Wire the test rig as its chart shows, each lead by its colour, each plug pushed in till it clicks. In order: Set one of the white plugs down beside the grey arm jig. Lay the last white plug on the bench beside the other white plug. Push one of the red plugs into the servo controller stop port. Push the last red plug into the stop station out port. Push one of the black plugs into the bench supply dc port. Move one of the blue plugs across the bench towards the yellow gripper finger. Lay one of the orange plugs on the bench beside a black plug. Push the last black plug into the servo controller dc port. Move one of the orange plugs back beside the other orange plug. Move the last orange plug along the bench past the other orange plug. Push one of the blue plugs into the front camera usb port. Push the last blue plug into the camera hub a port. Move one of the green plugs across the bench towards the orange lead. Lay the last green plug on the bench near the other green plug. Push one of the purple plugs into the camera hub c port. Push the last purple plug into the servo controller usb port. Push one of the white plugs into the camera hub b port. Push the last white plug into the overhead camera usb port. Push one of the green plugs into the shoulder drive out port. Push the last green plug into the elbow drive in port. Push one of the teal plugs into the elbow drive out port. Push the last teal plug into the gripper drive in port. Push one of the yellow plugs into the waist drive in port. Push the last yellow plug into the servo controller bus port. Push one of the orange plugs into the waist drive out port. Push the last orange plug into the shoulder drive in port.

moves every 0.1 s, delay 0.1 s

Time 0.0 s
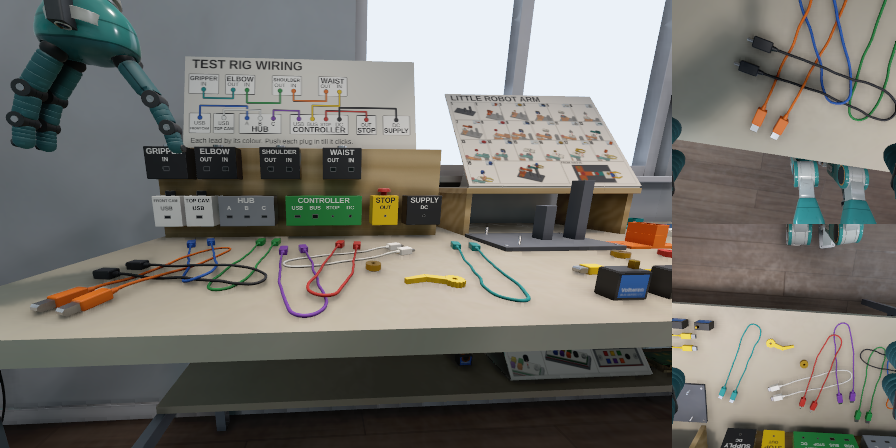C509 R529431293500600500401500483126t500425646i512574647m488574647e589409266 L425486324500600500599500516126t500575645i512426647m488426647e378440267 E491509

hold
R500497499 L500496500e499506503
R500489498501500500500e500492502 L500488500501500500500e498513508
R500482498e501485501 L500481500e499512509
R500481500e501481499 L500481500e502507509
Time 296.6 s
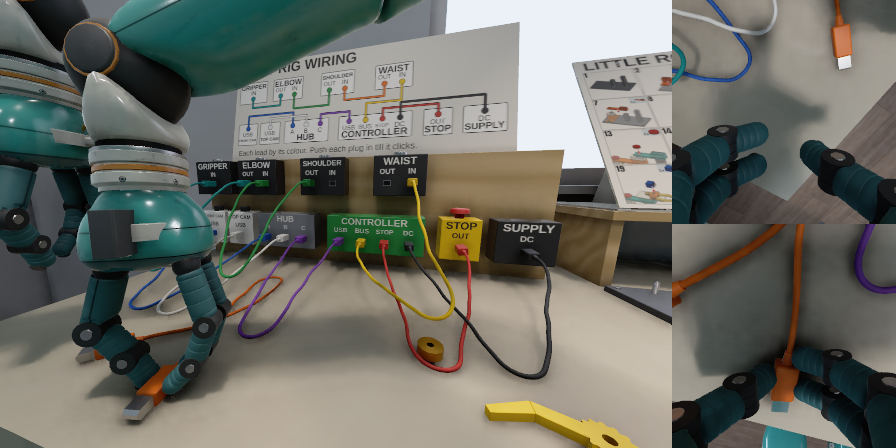C509 R458537294504599490599498515009t500487645i512513646m488513647e523449298 L419517311490599501525503403020t500519645i512482646m488481646e366454265 E500509

R505481499t500526485 L505499499
R515472498499501500500t500521489i500483493m500482492e516471496 L515499495
R525471495499502501500t500518491i500486494m500484493e522461493 L526499492
R534480493500502501500t500520490i500484493m500483492e527462492 L536498489499500501500
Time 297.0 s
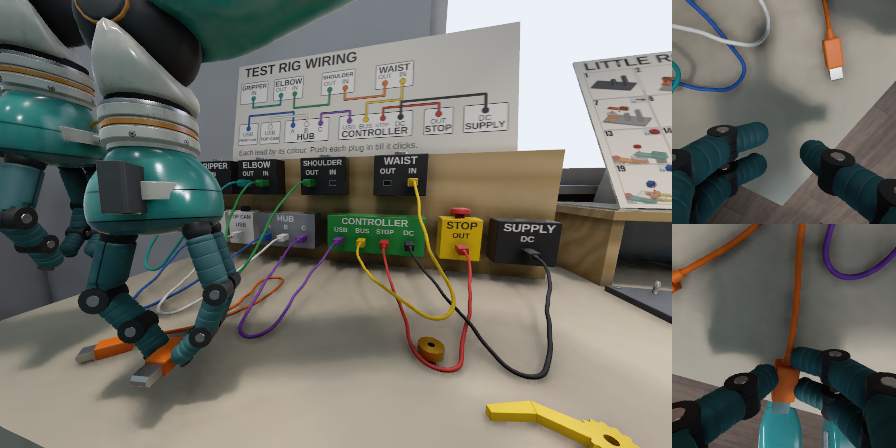C509 R461530293504599489599498515008t500488644i512512646m488513647e527442298 L422517310490599501525503403020t500519645i512482646m488481646e367454267 E500509

R538493492500503501500t500518491i500485494m500484493e527469492 L539498488
R533499494e521476492 L533499490
R522500496499501500500e514486495 L522499493
R511500498e507494498 L511500496
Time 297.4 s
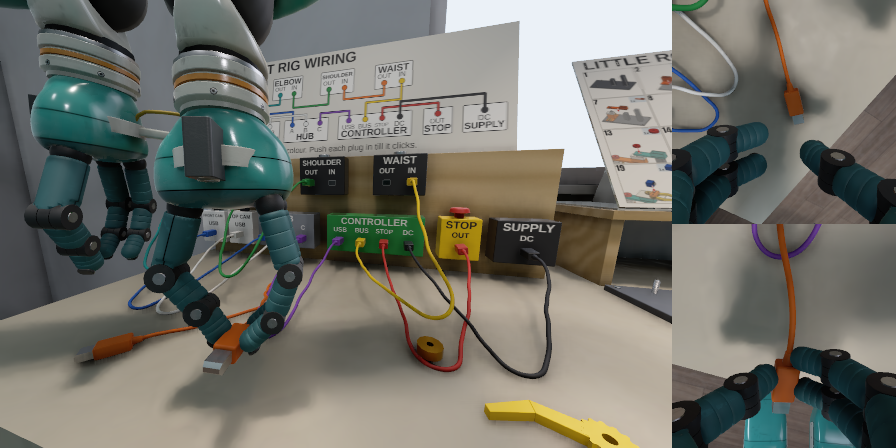C509 R476525290501599489599500511008t500488644i512512646m488513647e538428294 L439516305489599500525503403020t500519645i512482646m488481646e375455277 E500509

hold
R500500500
hold
L500501500499499500500
L499504500499496500500
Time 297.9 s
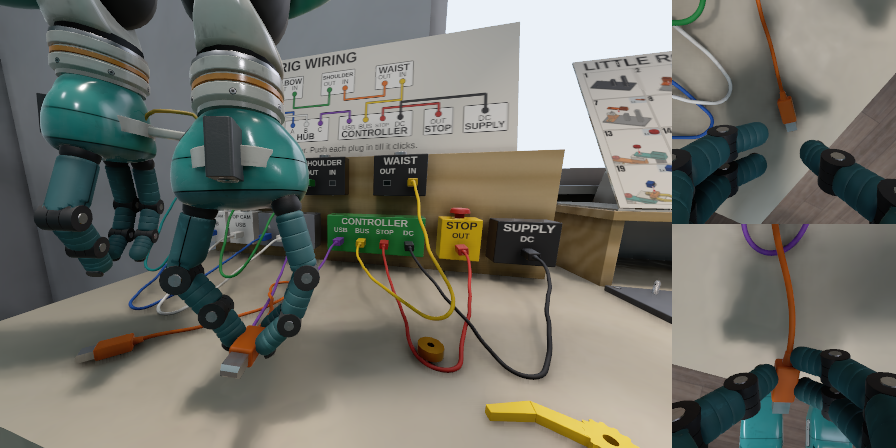C509 R478525290501599489599500511008t500488644i512512646m488513647e540426293 L441516304489599500525503403020t500519645i512482646m488481646e377455279 E500509

L498509501500493500500
L497515501500490500500
L497521500500489500500
L498526500500492500500
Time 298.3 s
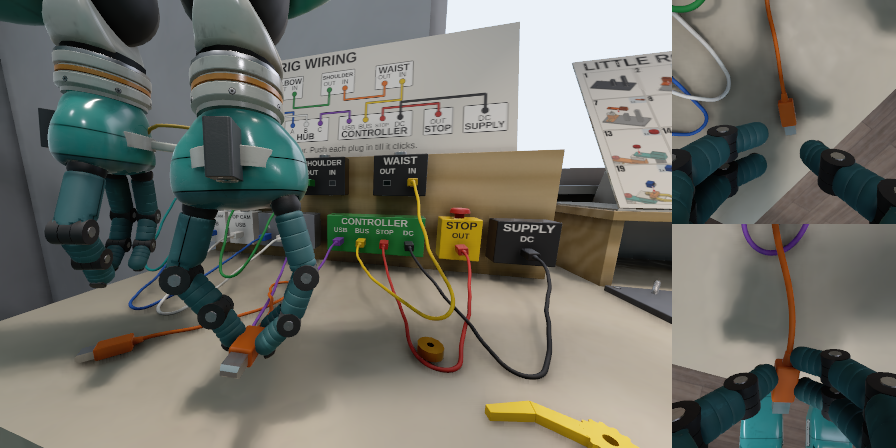C509 R478525290501599489599500511008t500488644i512512646m488513647e540426293 L440520304489599498534502406020t500519645i512482646m488481646e376457280 E500509

L499529500
L500529501
L500528500501500500500
L500521500
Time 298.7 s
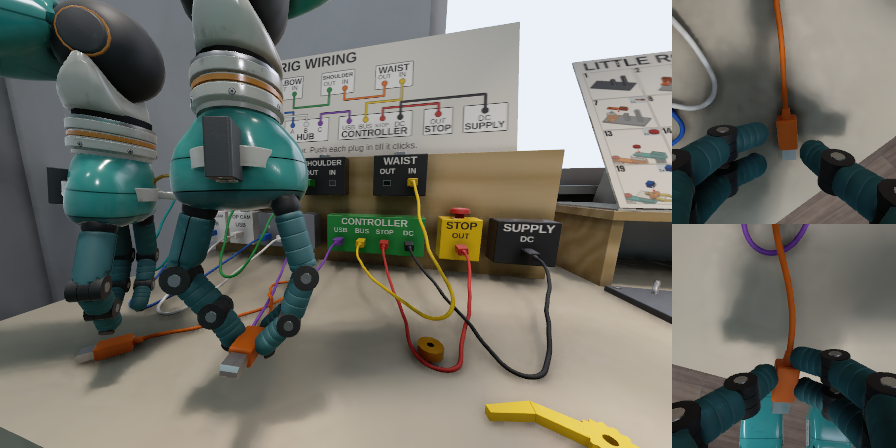C509 R478525290501599489599500511008t500488644i512512646m488513647e540426293 L439531305489599497541502409020t500519645i512482646m488481646e376463281 E500509

L500512500
L500505500
hold
Lt500501500
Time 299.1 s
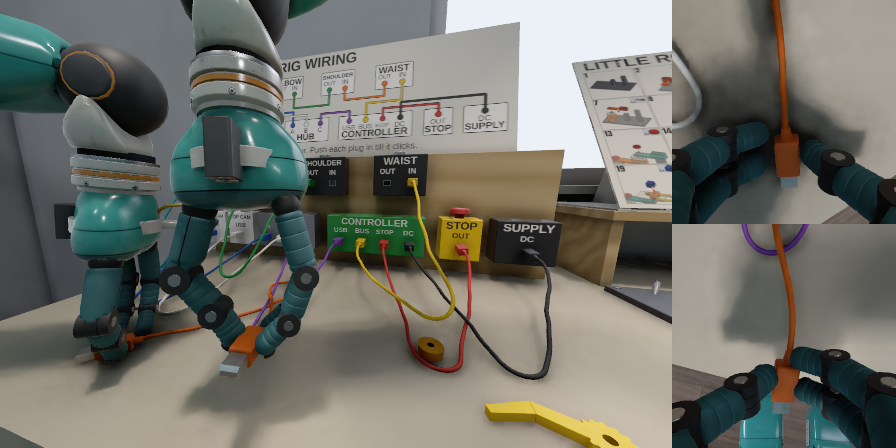C509 R478525290501599489599500511008t500488644i512512646m488513647e540426293 L439538305489599498541502409020t500519645i512482646m488481646e376466281 E500509

hold
Li500500501
L500501499t500501501
L500501499499501500500i500499501
hold
L499502499
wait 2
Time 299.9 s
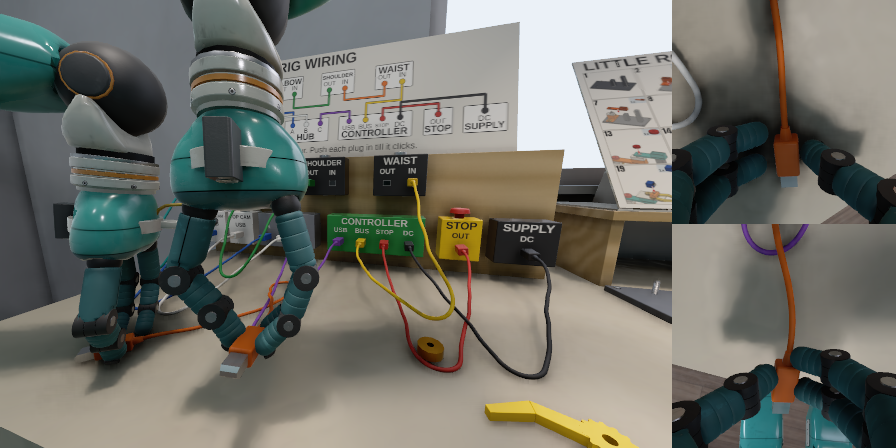C509 R478525290501599489599500511008t500488644i512512646m488513647e539426293 L439538305489599498540502408021t500520646i512482646m488481646e376466281 E500509

Lt500495500i500505500m500504500
hold
Lt500494500m500505500
Lt500494500i500505500m500505500
Lt500499500i500505500m500505500
Lt500498499i500501500m500501500
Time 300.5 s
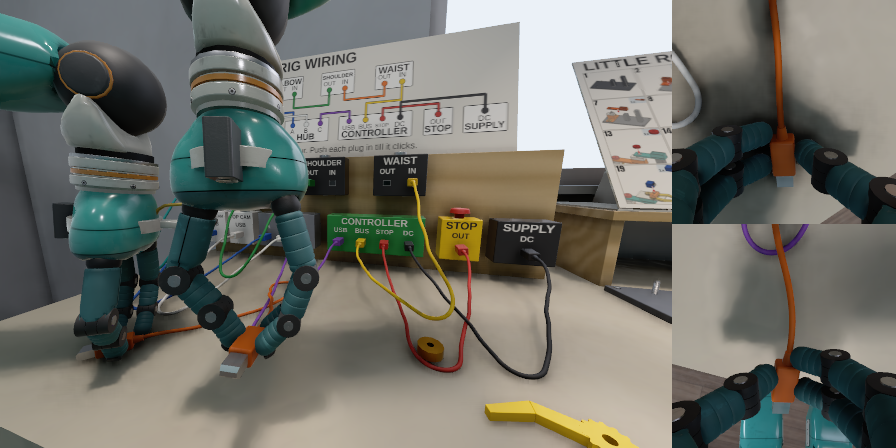C509 R478525290501599489599500511008t500488644i512512646m488513647e539426294 L439538305489599497540502408013t500515646i512485647m488485647e376466281 E500509

Lt500488495i500508497m500508497
Lt500477489i500515493m500515493
Lt500471484i500521490m500521490
Li500521490m500522489
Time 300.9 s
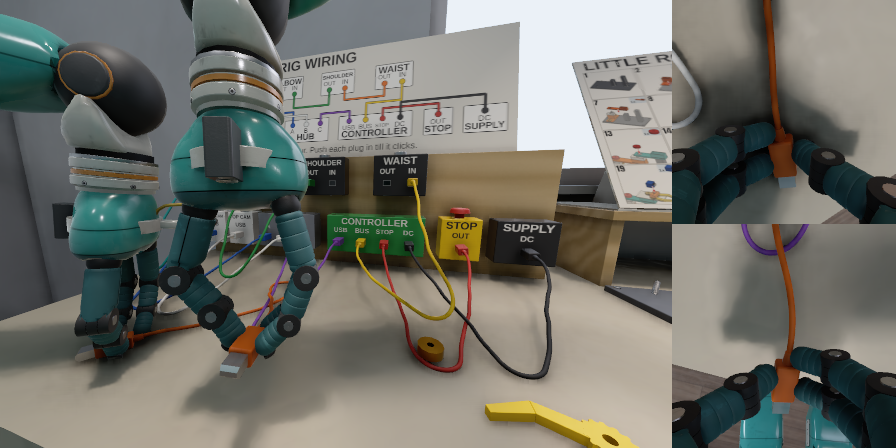C509 R478525290501599489599500511008t500488644i512512646m488513647e539426293 L439538305489599497540502408009t500513645i512487646m488487647e376466281 E500509

R499495498 L499496498500501500500
R497487494 L497486495i500520491
R495478490e500485490 L494475491500503500500
R494469487500499500500e500489492 L490467484499505500500e489478483
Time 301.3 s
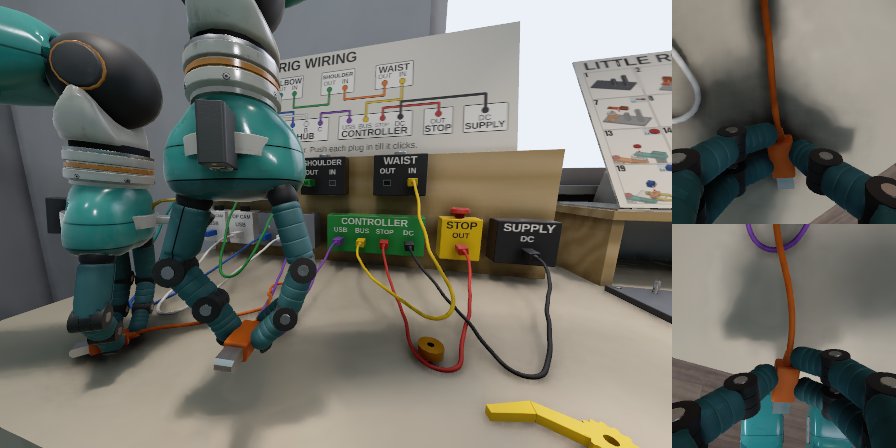C509 R478522288501599489599500511008t500488644i512512646m488513647e540425292 L439536303489599498540502408007t500512645i512488645m488486647e375464280 E500509

R496463486500496500500e506481488 L487462481499506500500
R499460487500494500500e508478485 L488460482499508500500
R502459489500492500500e511482487 L490459485498509500500
R506461492499490500500t500520490i500484493m500483492e515487491 L493458488498509500500
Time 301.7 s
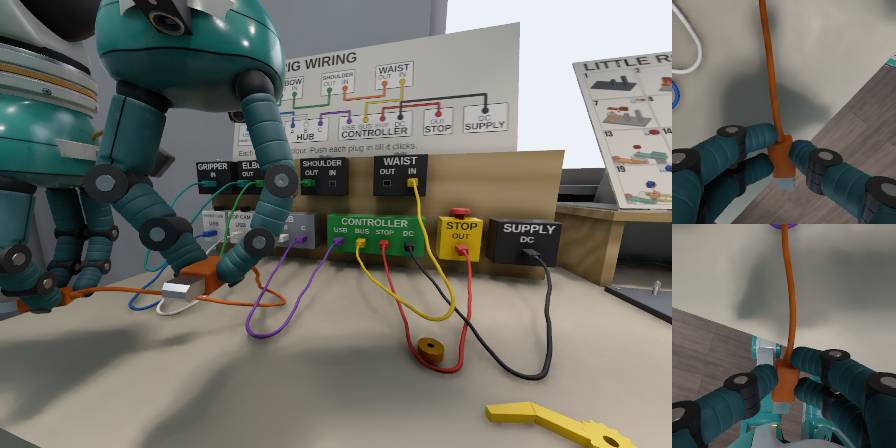C509 R476507283502599489599500517008t500488644i512512646m488513647e542416287 L434520296489599498530501405007t500511645i512488645m488486647e370455271 E500509

R508460494499488500500t500519491i500485494m500483493e516489492 L495456492499510500500
R508461494500488500500m500484493e516496497 L496456494500511500500
R507466495500489500500t500520490i500484493m500483492e514500501 L497456495500511500500
R506474496500492499500t500523488i500482492m500480491e509502502 L498456495499511500500
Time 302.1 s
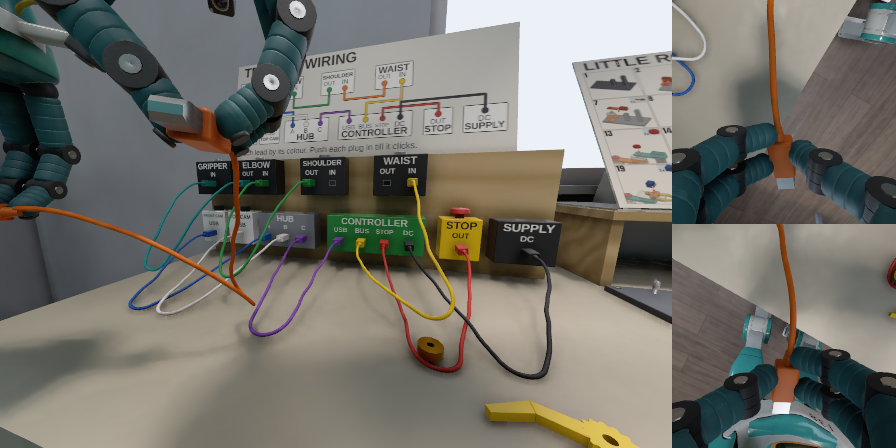C509 R479489279503599490594500533008t500488644i512512646m488513647e549412284 L431500292489599499515501401007t500511645i512488645m488486647e368447265 E500509

R503484498499495499500t500522488i500483492m500481491e505503503 L498461496499510501500
R501494500t500519491i500485494m500484493e502503502 L498470497500508501500
R500498500 L499481499500505500500
L499493499
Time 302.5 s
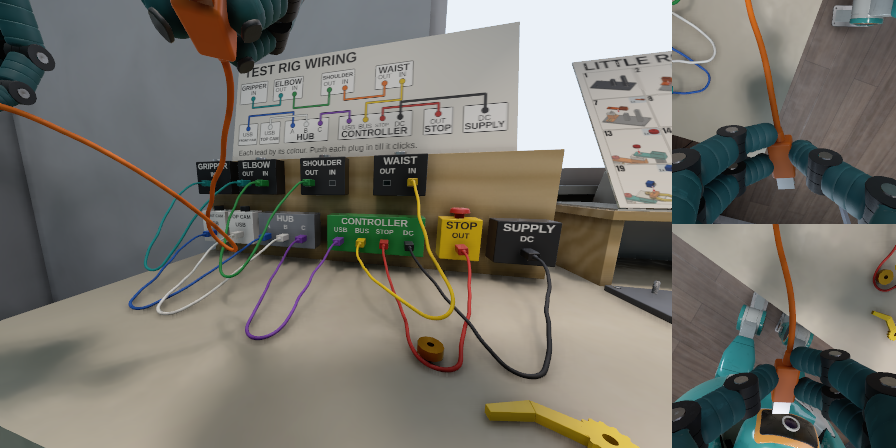C509 R481481278504599489591500541008t500488644i512512646m488513647e552413284 L430483290489599501500501400007t500511645i512488645m488486647e369443263 E500509

hold
L500500500
hold
hold
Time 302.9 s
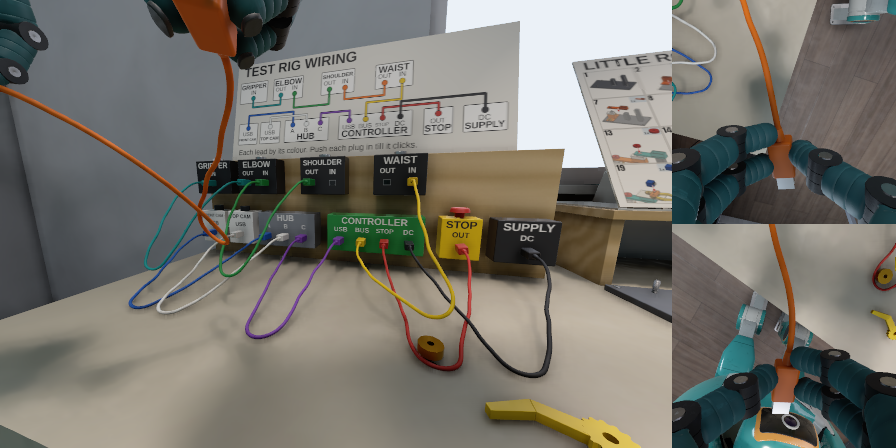C509 R481481278505599489591500541008t500488645i512512646m488513647e552412284 L430481290489599500499500400007t500511645i512488645m488486647e369442263 E500509

hold
hold
hold
hold
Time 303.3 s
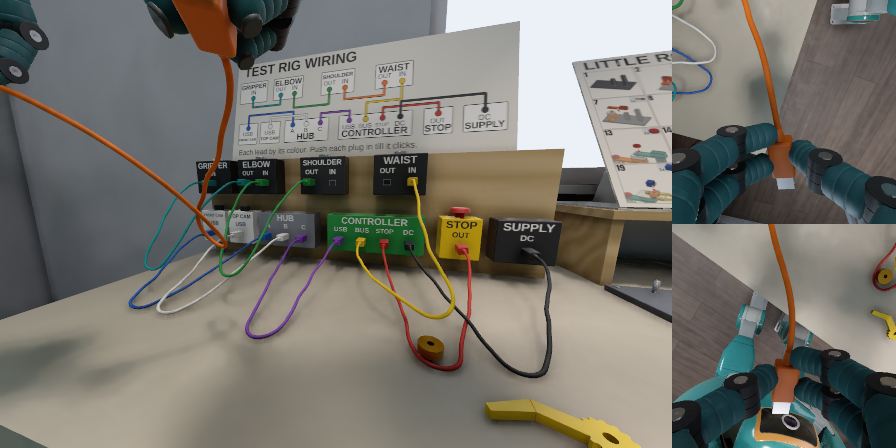C509 R481481278505599489591500541008t500488645i512512646m488513647e552412284 L430481290489599500499500400007t500511645i512488645m488486647e369442263 E500509

R502500500500495500500 L502500500500503500500
R505500501500491500500 L505500501500507500500
R508500501500487500500 L508500501500510500500
R510500502500483500500 L510500502501513500500
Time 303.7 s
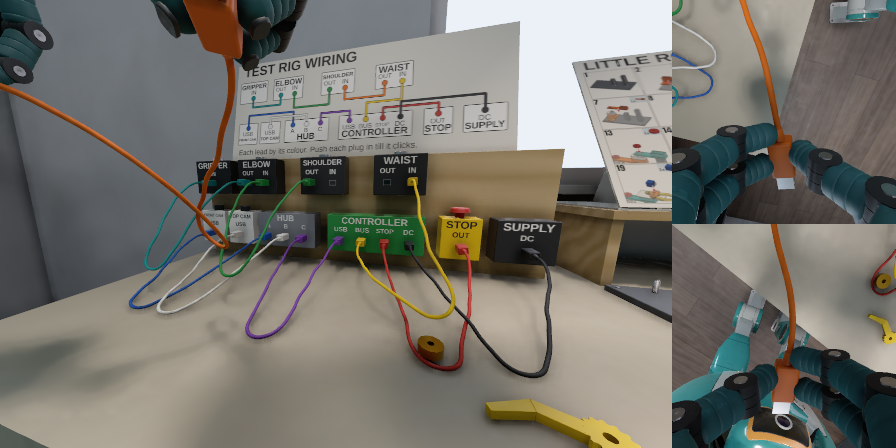C509 R482481278506599490588500547008t500488645i512512646m488513647e552413285 L431481290489599501494500400007t500511645i512488645m488486647e370442264 E500509

R511500503500481500500 L511500503501514500500
R511499503500481499500 L512500504500514500500
R511499504500482499500e507512510 L512499505500514500500
R511499506501482500500e509515512 L512499506501514500500
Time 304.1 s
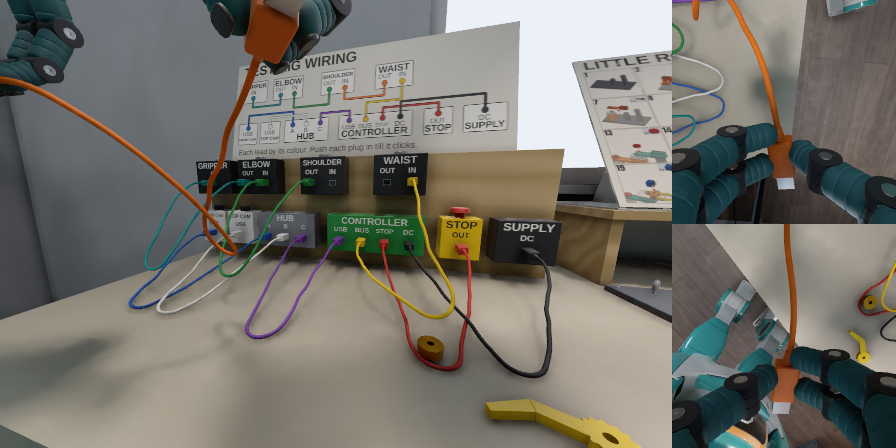C509 R487481279509599492572499569008t500488645i512512646m488513647e556416287 L436481292490599504474501404007t500511645i512488645m488486647e373442269 E500509

R511500508501481500500e509511508 L513500507501515500500
R512500508500481499500 L514500508500515500500
R512499509500481499500 L514499509501514499500
R512499511500481500500 L514499510501514499500
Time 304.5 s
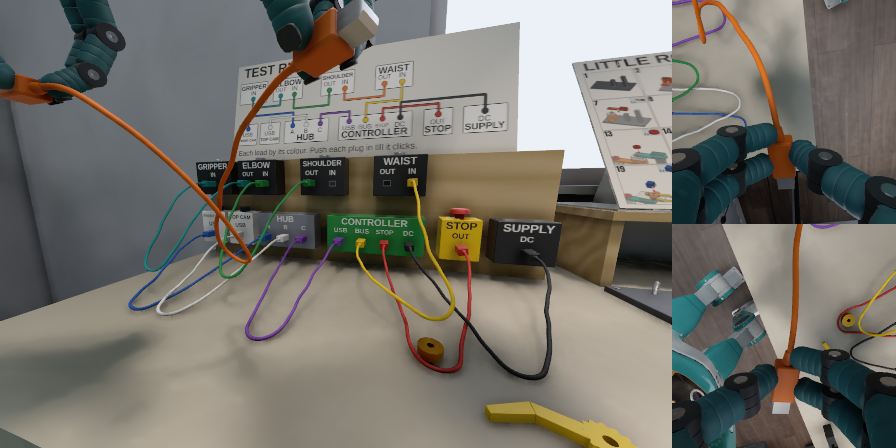C509 R492481282511599496550499587008t500488645i512512646m488513647e560421291 L442481295491599507453501412007t500511645i512488645m488486647e377442274 E500509

R511499511500482500500 L514499511500514500500
R511499513501482499500e511501499 L515499512500514500500
R511500514500481499500e511501498 L516500513501514500500e511495510
R511499514500481500500 L516500514501514499500e510492506
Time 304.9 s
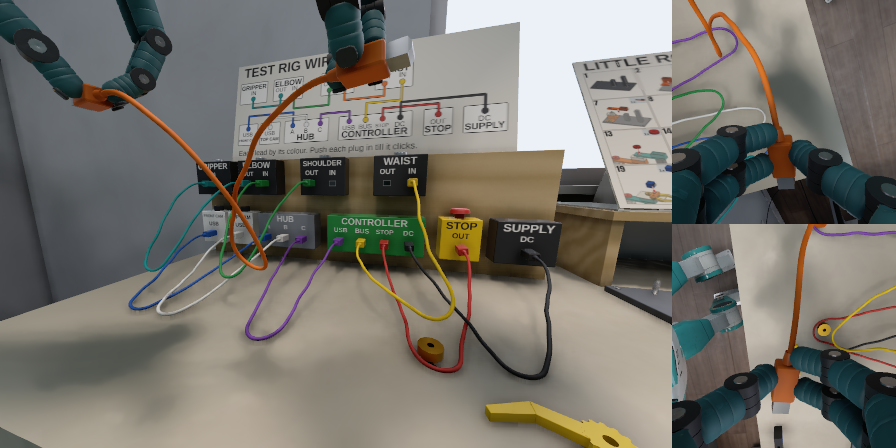C509 R496480287511599499526498596008t500488645i512512646m488513647e564424292 L447481299493599508437502422007t500511645i512488645m488486647e382443280 E500509

R511499515501482500500 L516499515501514499500e511497509
R511500516501482500500 L516500517501514499500e513502512
R511500517500481500500 L516501518501514500500e514503513
R510500518500481500500 L516500518501514500500e514504513
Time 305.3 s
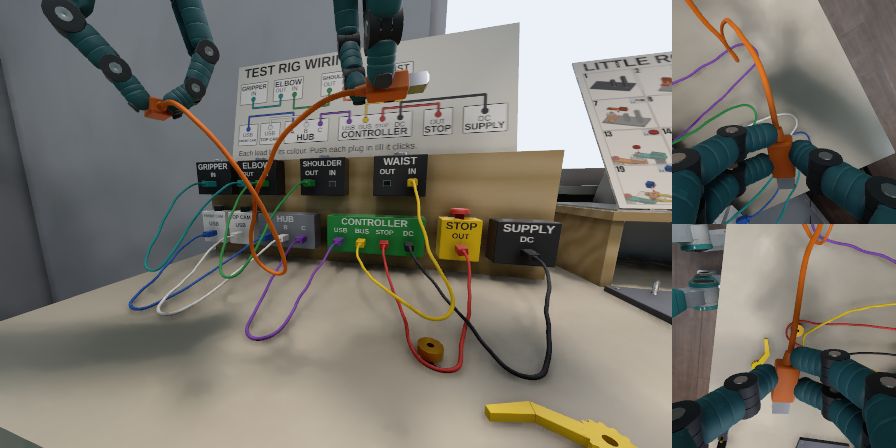C509 R501480294511599503498497600008t500488645i512512646m488513647e570426292 L455481305496599511422503438007t500511645i512488645m488486647e387442285 E500509

R510500519501481500500 L517500518500515499500e514504512
R510501519501481500500 L517501519500514499500
R509500520500482500500 L516501519501514500500
R508500520500482500500 L516502520501514500500
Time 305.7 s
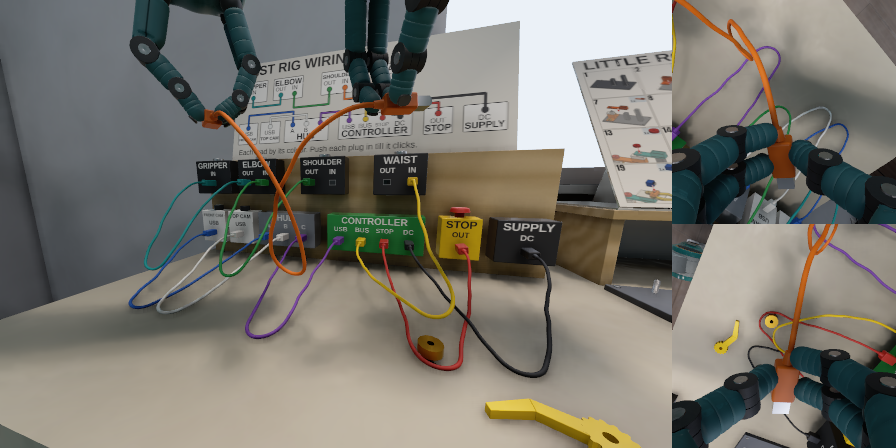C509 R507480303509599507466496594008t500488645i512512646m488513647e575430293 L463481315499599512409504459007t500511645i512488645m488486647e394443290 E500509

R508502520501481500500 L517503521501514499500t500476487i500518492m500520491
R508502521501481500500 L517503521501514499500t500481490i500514494m500516493
R508502521501481500500 L516503521501515499500
R507502520500481500500 L515504521500515499500
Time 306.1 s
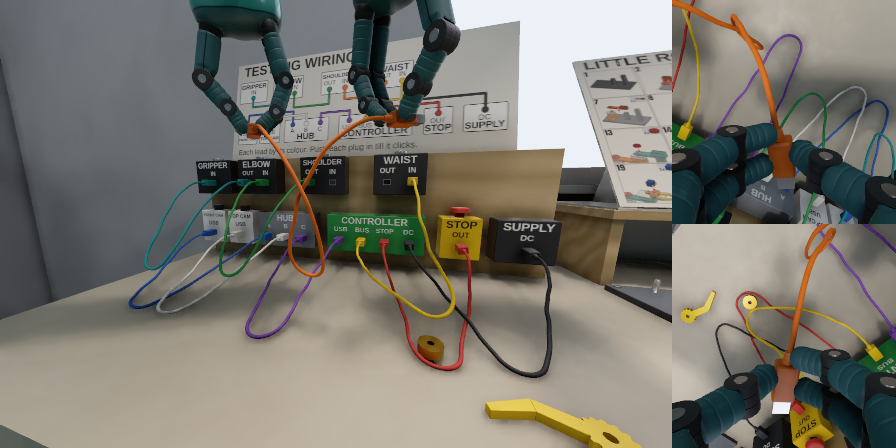C509 R510480312507599510441495580008t500488645i512512646m488513647e579435294 L470482324502599512402505480007t500512645i512488646m488486647e401446295 E500509

R506503520500481501500e508506500 L515504521500514499500
R506503520501482501500 L515504520501514500500
R506503520501482500500 L514505520501514500500
R505504519500481500500 L513507520500514499500
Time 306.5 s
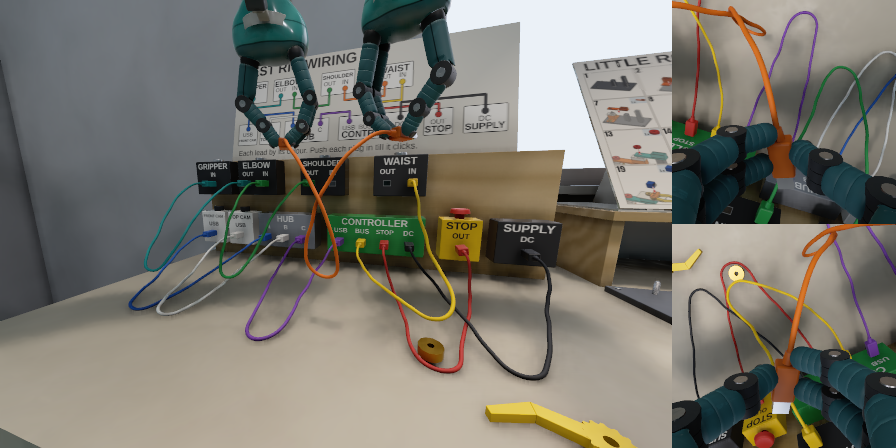C509 R513482320503599512423495563008t500488645i512512646m488513647e582439294 L476484332506599511400506499008t500512645i512487646m488486647e408448299 E500509

R504504519500481501500 L512507520501514499500
R504505518500481501500 L512507519501514499500
R504505517501481500500 L511507518500514499500
R504506517501482500500 L511508518500514500500
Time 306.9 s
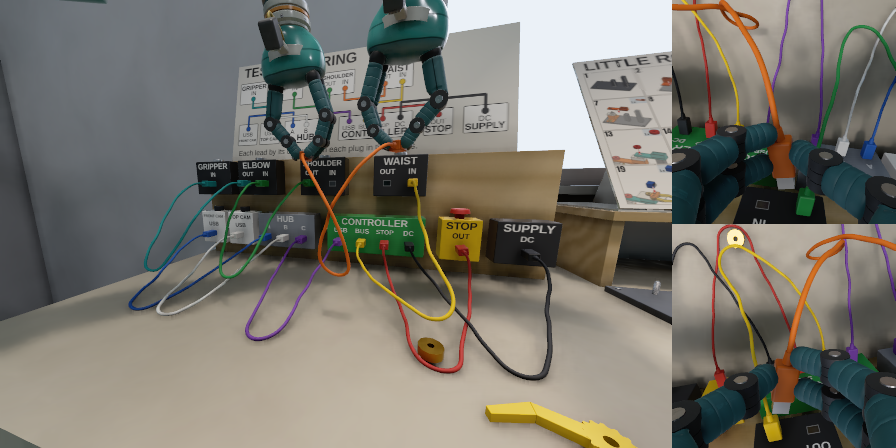C509 R515484328499599513408494539008t500488645i512512646m488513647e584443296 L482487340509599510402506521008t500512645i512487646m488486647e414451302 E500509

R504508519500483501500 L511512520501513500500
R504510520500486501500 L512515522501510499500
R503512519500492500500 L510517521500506499500
R501512515 L507517517t500479489i500515493m500518492
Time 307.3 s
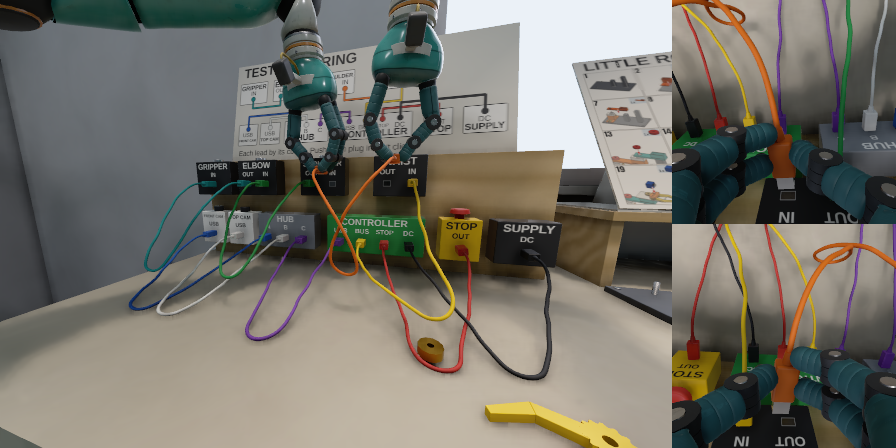C509 R517487338494599512401493511008t500488645i512512646m488513647e584447297 L488492350512599508409507541008t500512645i512487646m488486647e422455305 E500509

R500507509 L503511509501500500500t500481490i500514494m500516493
L501503502
hold
hold
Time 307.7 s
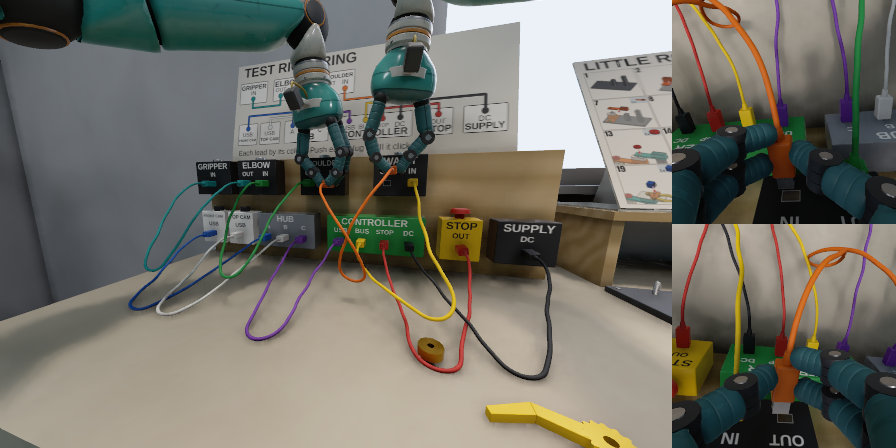C509 R517491342494599512401493509008t500488645i512512646m488513647e583449298 L490497355512599508410507543008t500512645i512487646m488486647e426457306 E500509

hold
hold
L500500500
hold
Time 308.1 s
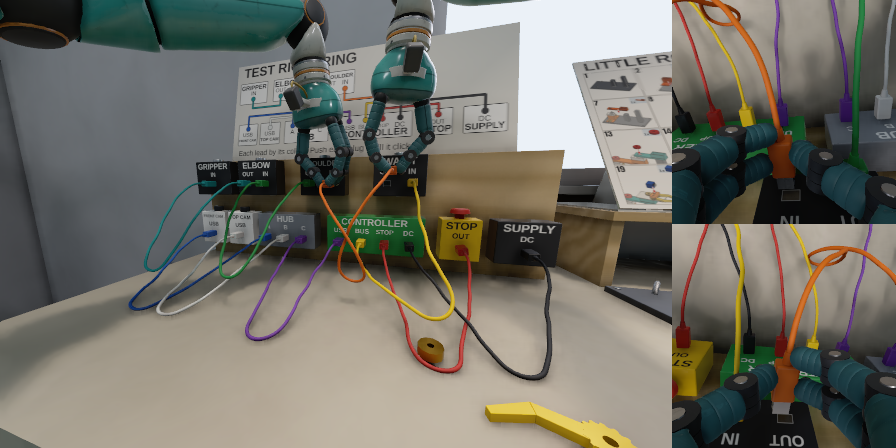C509 R517491342494599512401493509008t500488645i512512646m488513647e583449298 L490497355512599508410507543008t500512645i512487646m488486647e426457306 E500509

hold
L500500503499500501500
L500500505
L501499505499500501500
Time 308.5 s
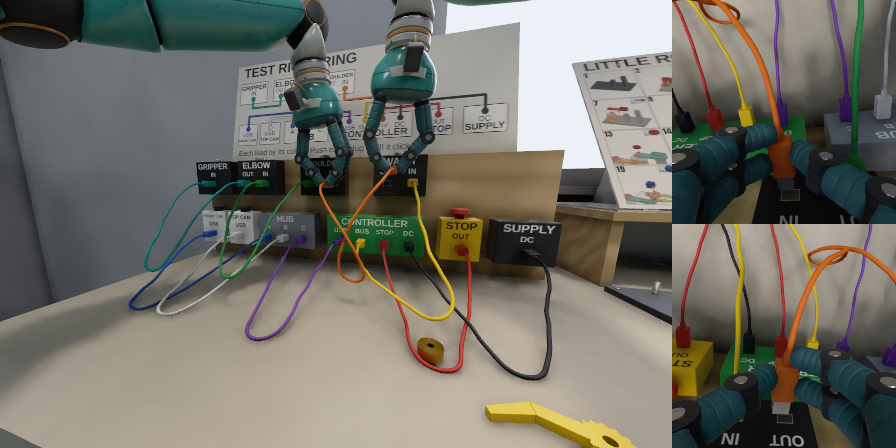C509 R517491342494599512401493509008t500488645i512512646m488513647e583449298 L490497355511599507410507543008t500512645i512487646m488486647e427457306 E500509

L501499505
L502500505
L501501505
L501500505
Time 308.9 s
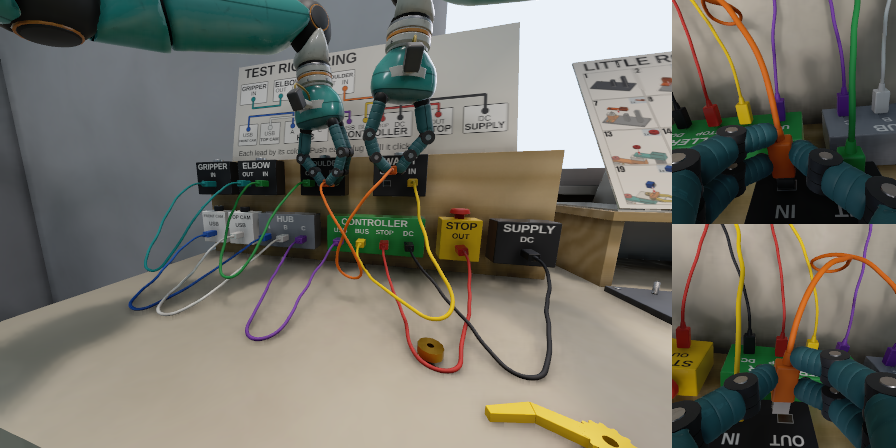C509 R517491342494599512401493509008t500488645i512512646m488513647e583449298 L490497357510599506410507543008t500512645i512487646m488486647e430457306 E500509

L502500506t500478489i500517493m500519492
L502500507t500476487i500519492m500521491
L502500507t500473484i500521490m500523489
L502500508
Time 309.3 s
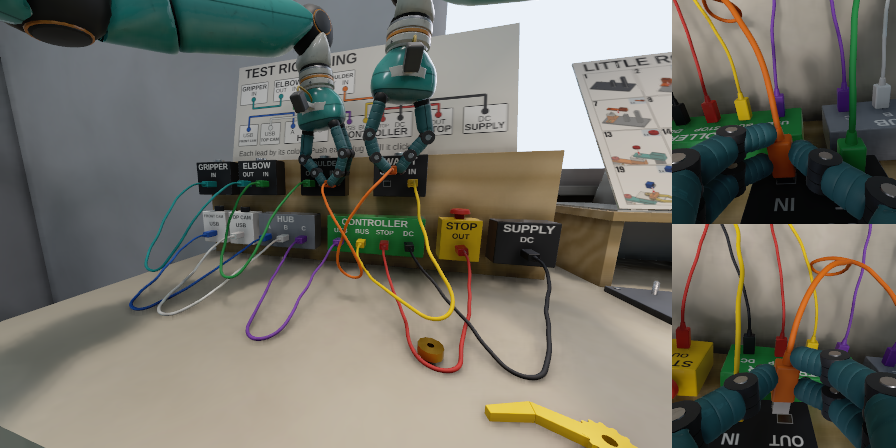C509 R517490342494599512401493509008t500488645i512512646m488513647e583449298 L491497359510599506410507543007t500511645i512487646m488486647e432457306 E500509

R501501501 L503500509t500474485
L503500511
L503500510
L503500511
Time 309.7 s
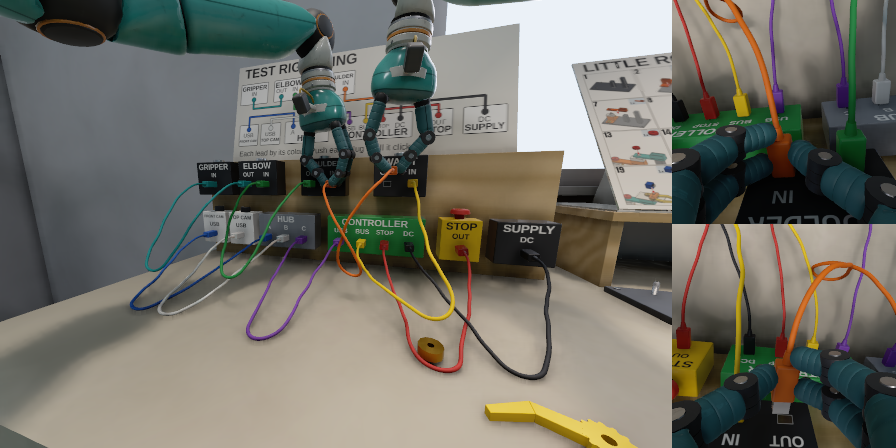C509 R517491342494599512401493509008t500488645i512512646m488513647e583450298 L491497361510599505410507543007t500511644i512487646m488486647e435457306 E500509

L504500513
L501502502500500500500
L501501502501499499500
hold
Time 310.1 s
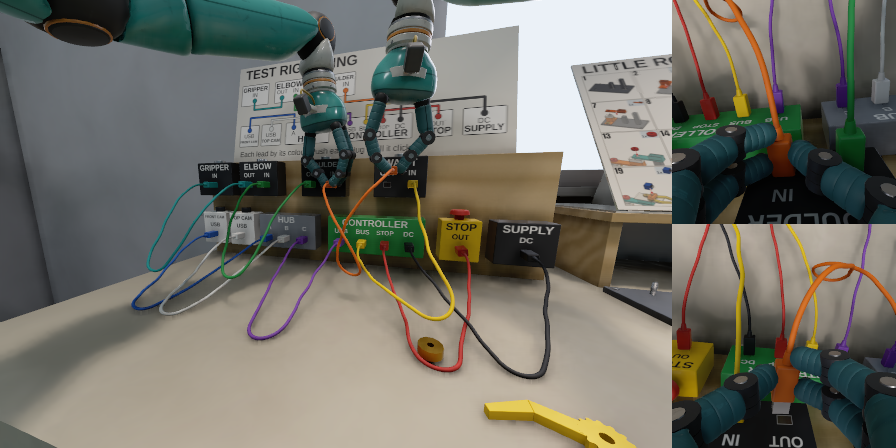C509 R517490342494599512401493509008t500488645i512512646m488513647e583450298 L491497361510599505410507544007t500511644i512487646m488486647e435457307 E500509

hold
hold
L502501503501500500500
hold
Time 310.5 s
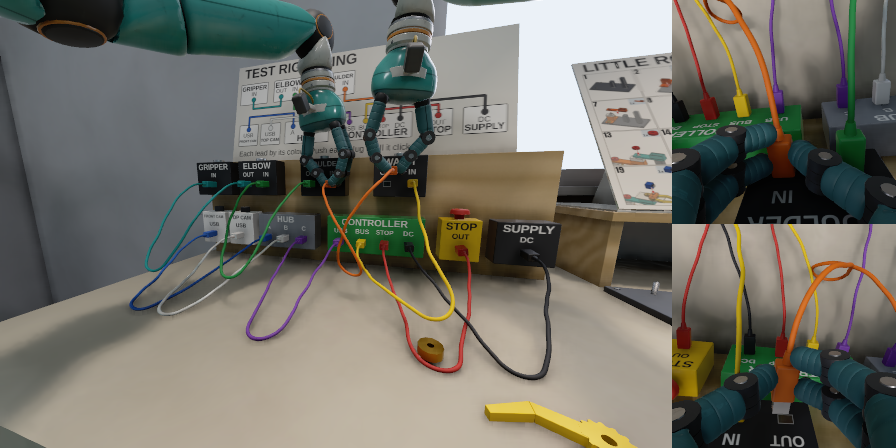C509 R518491342494599512401493509008t500488645i512512646m488513647e583450298 L491497361510599505410507543007t500511644i512487646m488486647e434457306 E500509

L501500503501500499500t500475486i500520491m500522490
Lt500483491i500513494m500515493
L500499501501499499500t500498498i500502499m500504498
L499494496t500508501i500495501m500496500
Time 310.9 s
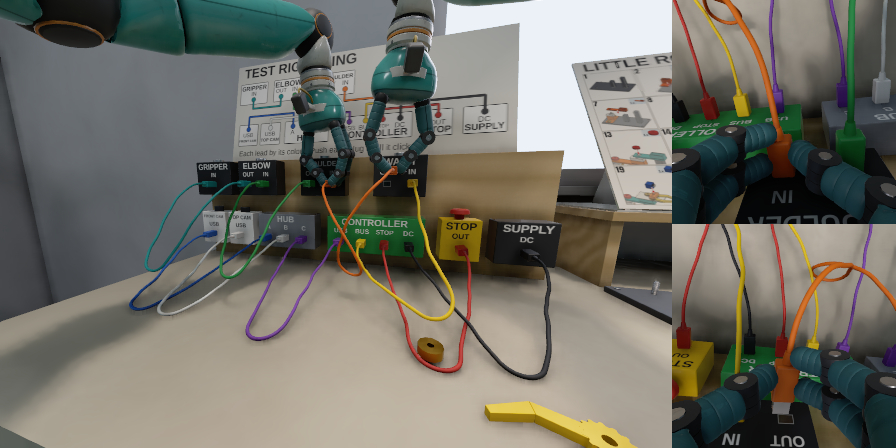C509 R518491342494599512401493509008t500488645i512512646m488513647e583450298 L491497361510599505410507544007t500511644i512487646m488486647e434457306 E500509

R500501502 L497488491t500509501i500494501m500496500
R497503508 L493483490t500508501i500494501m500496500
R495507513 L490484493t500504501i500497501
R497512512 L493491497t500501500i500499500m500499500
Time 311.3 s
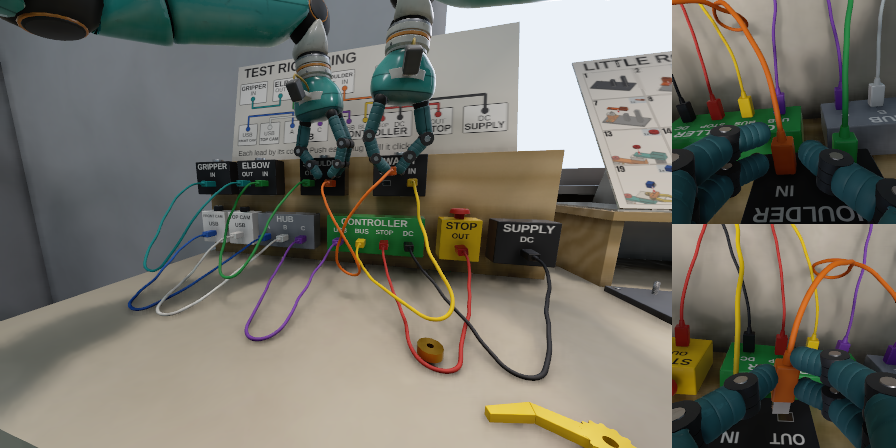C509 R517491344494599512401493509008t500488645i512512646m488513647e582450299 L489492358511599506410507543020t500519645i512482647m488482647e429455306 E500509

R500514509 Lt500499500
hold
R500502501
hold
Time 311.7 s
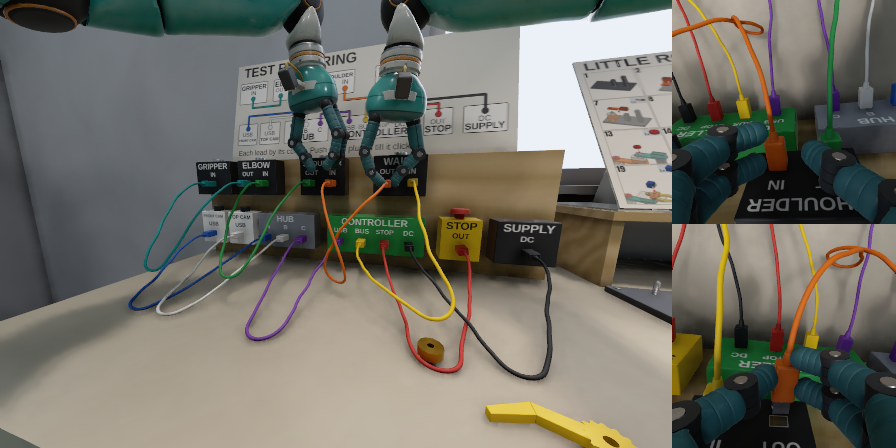C509 R516496347494599512401493509008t500488645i512512646m488513647e580452300 L487490357511599506410507543021t500520646i512481647m488481647e428454305 E500509

hold
hold
hold
hold
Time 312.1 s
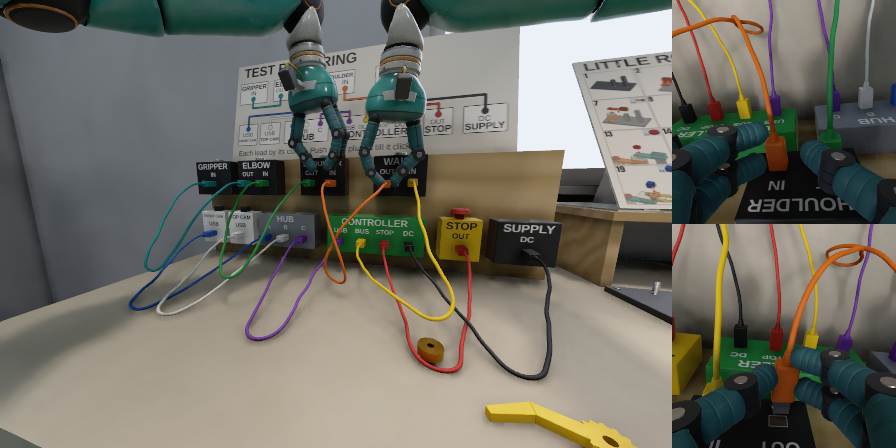C509 R516496348494599512401493509008t500488645i512512646m488513647e580453300 L488490357511599506410507543021t500520645i512481647m488481647e428454305 E500509

R501500502
R502500505499499500500
R502500506
R501500505
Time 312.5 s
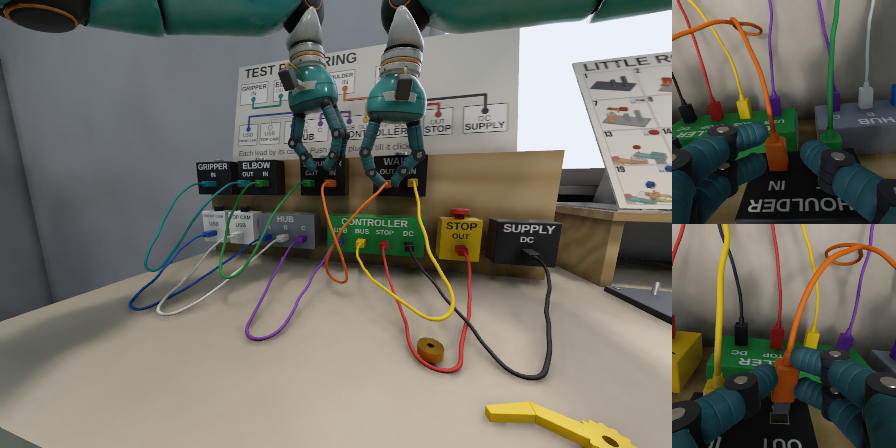C509 R517496349494599511401493508008t500488645i512512646m488513647e580453300 L488490357511599506410507543021t500520645i512481647m488481647e428454305 E500509

R501499505
R501499505
R502500505
R502500506t500521489i500484492m500482492
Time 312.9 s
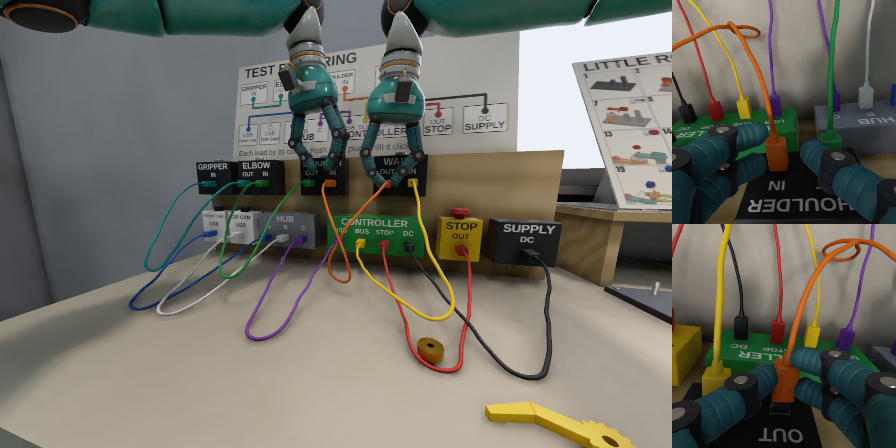C509 R517496351494599511401493508008t500488645i512512646m488513647e579453301 L488490357511599506410507543021t500520645i512481647m488481647e428454305 E500509

R502501508t500523487i500481491m500480491 L500500501
R503501509t500526485i500479490m500478489
R503501509i500479490m500477489
R503501510
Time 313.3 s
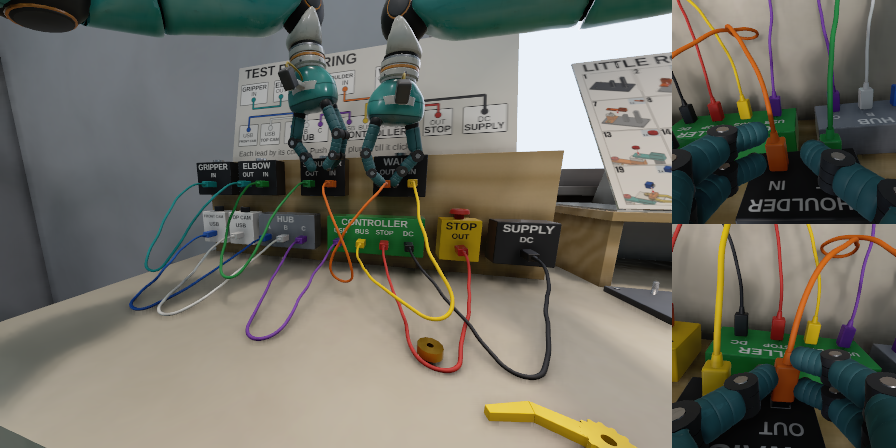C509 R518496352494599510401493507008t500488644i512512646m488513646e578453301 L487490357511599506410507543021t500520645i512481647m488481647e428454306 E500509

R504501511t500526485
R504501513
R504501512
R504501513
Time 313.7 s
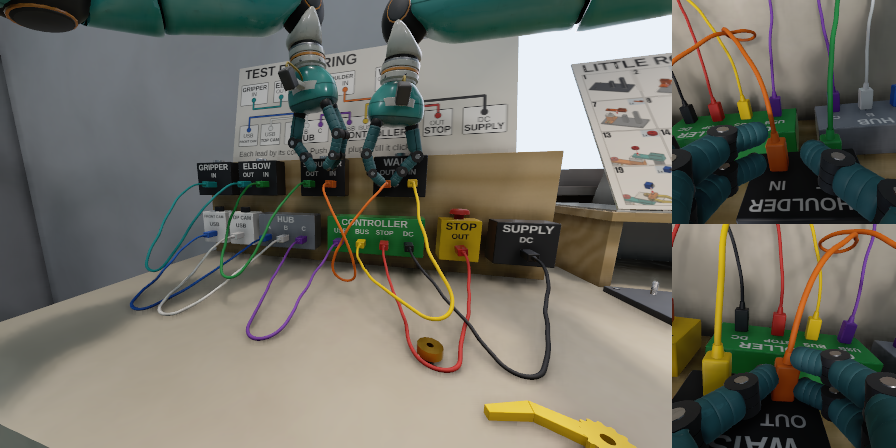C509 R518496354493599510401493507008t500488644i512512646m488513646e577453302 L488490357511599506410507543021t500520645i512481647m488481647e428454306 E500509

R505501515
R500502503500500500500
R501502502501501500500
hold
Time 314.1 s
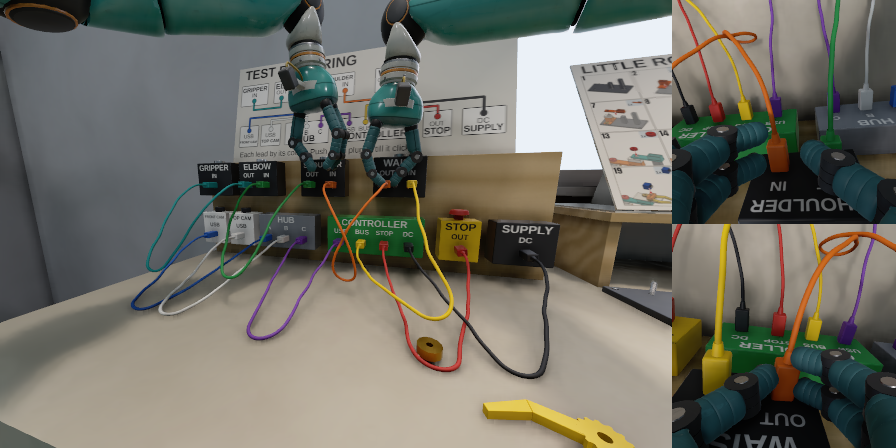C509 R518496354494599509400493507008t500488644i512512646m488513646e577454302 L488490357511599506410507543021t500520645i512481647m488481647e428454306 E500509

hold
hold
hold
hold
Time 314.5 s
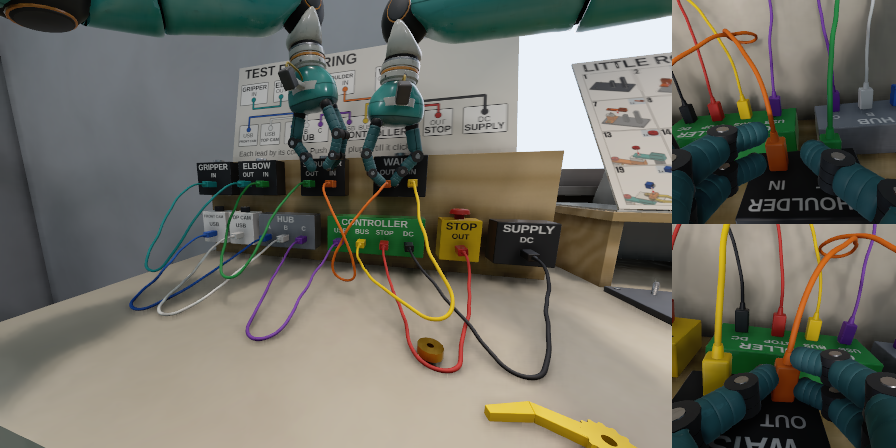C509 R518496353493599509401493507007t500488644i512512646m488513646e577454301 L487490357511599506410507543021t500520645i512481647m488481647e428454306 E500509

hold
R501501503502501500500m500478489 Lt500504500i500496500m500496500
R500499501t500519490i500485493m500484492 Lt500510500i500491500m500491500
R499493495t500504497i500497498m500496497 L500499501t500509500i500491500
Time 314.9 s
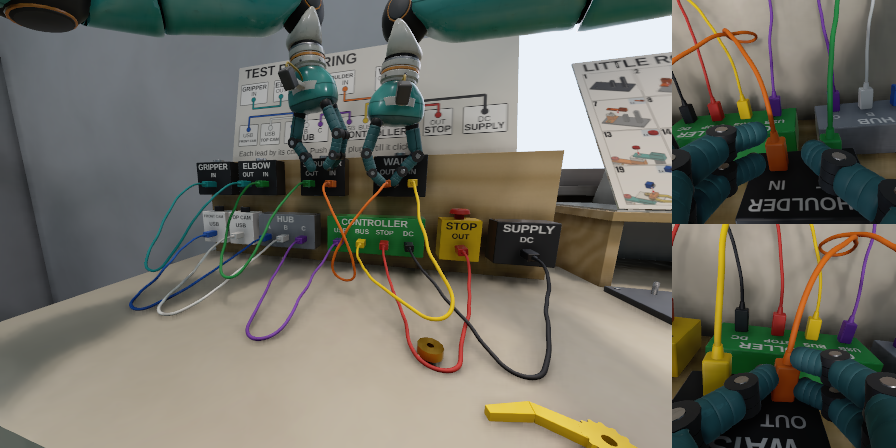C509 R518496353493599511401493508007t500488644i512512646m488513646e578453301 L488490357511599506410507543024t500521646i512480647m488480647e428454305 E500509

R497483488t500494501i500505501m500504500 L499496499
R496468479499501500500t500492501i500507501m500505500 L496491492
R497461474499503499500 L492487484
R498470467497505498500e505481492 L485485474
